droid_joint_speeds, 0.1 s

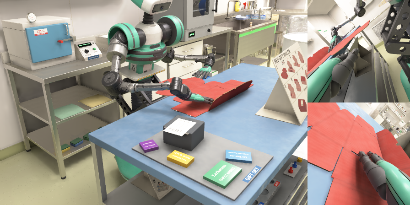R joints 47 45 -37 88 93 -71 -58, 531 -173 815, 3 15 -99, 21 97 15, 36, tips 55 104 75, 27 148 91, 5 160 93, -18 150 91, -40 123 85. L joints -31 23 40 117 102 -97 -90, 232 310 771, 9 -41 -91, -22 88 -42, 28, tips 56 -104 74, 27 -141 100, 4 -154 102, -18 -145 97, -40 -123 85. Torso joints 211. Base. Camera 1267 -1239 1424, -64 66 -39, 73 68 -3

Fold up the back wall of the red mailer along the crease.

[0.00, 0.00, 0.00, -0.01, 0.00, 0.00, -0.01, 0.79, 0.000, 0.000, 0.000, -0.002, -0.011, 0.013, 0.000, 0.000, 0.000, -0.001, -0.017, 0.013, 0.000, 0.000, 0.000, 0.00, 0.00, 0.00, 0.01, 0.00, 0.00, 0.01, 0.70, 0.000, 0.000, 0.000, 0.000, 0.000, 0.000, 0.000, 0.000, 0.000, 0.000, 0.000, 0.000, 0.000, 0.000, 0.000, 0.000, 0.000, 0.000, 0.00]
